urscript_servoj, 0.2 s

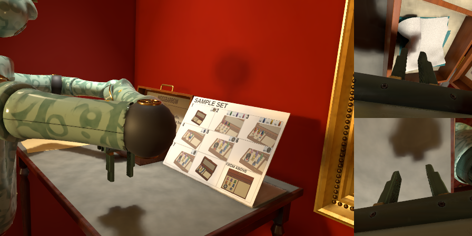R joints 100 54 -85 134 -127 114 -53, 388 -199 898, 0 0 -100, -100 -9 0, 46. L joints 98 38 -88 100 -144 97 129, 607 180 882, 38 3 -93, 92 9 38, 20. Torso joints 224. Base. Camera 86 -869 1200, 57 80 -19, 82 -57 5
servoj([1.7481, 0.9427, -1.4904, 2.3388, -2.2195, 1.9810, -0.9165]) # right
rq_move(148) # right
servoj([1.7108, 0.6709, -1.5304, 1.7397, -2.5127, 1.6861, 2.2493]) # left
rq_move(208) # left
set_torso([0.224])
set_base([0.000, 0.000, 0.0000])

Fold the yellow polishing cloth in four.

servoj([1.7484, 0.9417, -1.4905, 2.3387, -2.2199, 1.9816, -0.9158]) # right
servoj([1.7734, 0.7118, -1.5152, 1.7883, -2.4463, 1.7678, 2.2011]) # left
rq_move(182) # left
